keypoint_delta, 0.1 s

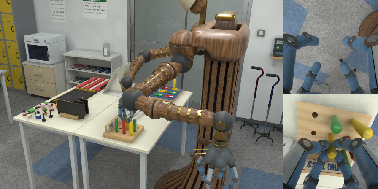R -97 877 1744, 0 100 0, -85 0 -53, 18, tips 0 -17 179, 20 0 179, 0 20 180, -17 0 180. L 314 760 934, 0 100 0, -80 0 60, 80, tips 0 49 179, 49 0 179, 0 -50 179, -50 0 179. Base. Camera 1755, 0 37 93, 100 -1 0

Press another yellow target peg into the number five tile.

R500500500485500491514500509t500521487i470500480m500469479r530500479 L500500500504500498496500503t500500501i500500500m500500500r500500500 B500500500
